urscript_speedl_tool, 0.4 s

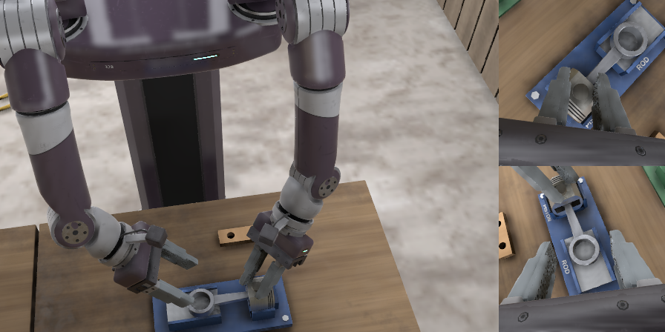R -105 926 526, 69 73 -3, -4 0 -100, 60. L 11 968 543, -42 80 -43, -71 0 70, 27. Base. Camera 1052, 0 77 64, 100 0 0

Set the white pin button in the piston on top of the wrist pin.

speedl(in_tool([0.000, 0.000, 0.000, 0.00, 0.00, 0.00]), a=5) # right
rq_move(91) # right
speedl(in_tool([0.011, 0.001, -0.014, 0.00, 0.00, 0.00]), a=5) # left
rq_move(180) # left
set_base([0.000, 0.000, 0.000])
